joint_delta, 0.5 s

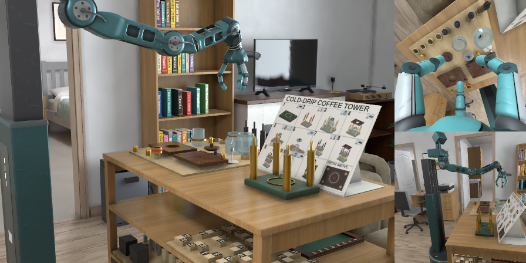R joints 2 67 44 21 -77 148, 723 14 1105, 0 0 -100, -85 -52 1, 70, tips 0 -43 153, 38 22 153, -37 22 152. Torso joints 744. Base. Camera -456 -1562 1273, 53 83 -18, 84 -54 -1

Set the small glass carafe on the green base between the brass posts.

R500503500500497501501t500500500i500500500m500500500 T450 B500500500
